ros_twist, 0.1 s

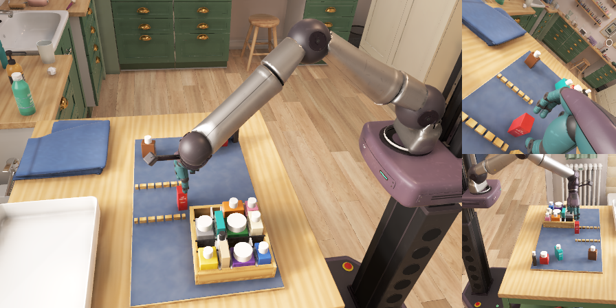R 660 -56 126, 0 -1 -100, 8 -100 1, 42, tips 15 18 125, 24 75 125, 6 75 125, -10 40 66, -22 39 60. Base. Camera 707 745 872, -17 -76 -63, -98 17 6

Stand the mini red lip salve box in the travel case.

twist: {linear: {x: 0.002, y: -0.012, z: -0.006}, angular: {x: 0.00, y: 0.00, z: 0.00}}
gripper: {position: 0.041}
thumb: {thumb_x: 0.000, thumb_y: 0.000, thumb_z: 0.000}
index: {index_x: 0.000, index_y: 0.000, index_z: 0.000}
middle: {middle_x: 0.000, middle_y: 0.000, middle_z: 0.000}
ring: {ring_x: 0.000, ring_y: 0.000, ring_z: 0.000}
little: {little_x: 0.000, little_y: 0.000, little_z: 0.000}
cmd_vel: {linear: {x: 0.000, y: 0.000}, angular: {z: 0.00}}
